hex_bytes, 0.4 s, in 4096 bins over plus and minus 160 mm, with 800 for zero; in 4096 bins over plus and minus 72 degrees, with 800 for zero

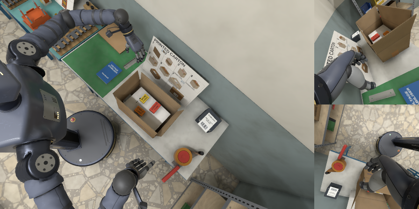R 63 797 -48, 69 57 43, -49 82 -30, 42, tips 15 18 124, 21 75 125, 4 75 125, -12 76 122, -28 78 109. L -28 886 550, -4 100 -6, -74 1 67, 74, tips 15 -2 124, 21 -91 125, 4 -92 125, -12 -92 121, -28 -93 108. Base. Camera 1969, 12 95 28, 99 -13 0

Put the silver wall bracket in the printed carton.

800800800800800800900800800800800800800800800800800800800800800800582ADBC8F7EF8038623AC800800800800800800800800800800800800800800800800800800
